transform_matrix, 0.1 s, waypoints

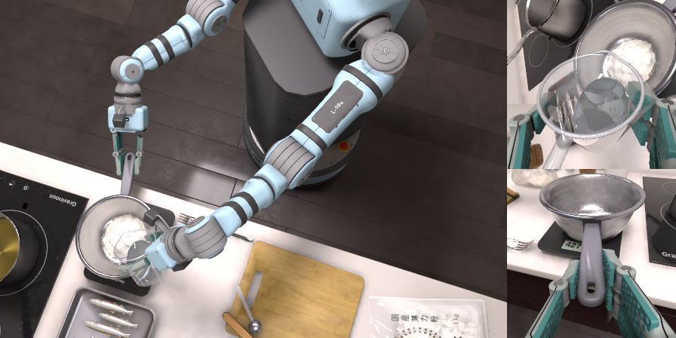R 630 104 79, 44 74 -50, 86 -52 0, 25. L 678 328 179, 65 -22 -73, -75 -34 -56, 82. Camera 493 493 1189, -11 -21 -97, -89 46 0
right matrix: 0.261 0.857 0.445 0.630 0.426 -0.515 0.744 0.104 0.866 -0.004 -0.499 0.079; gripper: 0.025
left matrix: 0.118 -0.754 0.647 0.678 -0.915 -0.336 -0.224 0.328 0.387 -0.565 -0.729 0.179; gripper: 0.082

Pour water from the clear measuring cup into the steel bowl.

right matrix: 0.261 0.857 0.445 0.631 0.427 -0.516 0.742 0.104 0.866 -0.003 -0.501 0.078; gripper: 0.021
left matrix: 0.076 -0.755 0.651 0.682 -0.938 -0.276 -0.211 0.325 0.339 -0.594 -0.729 0.178; gripper: 0.072
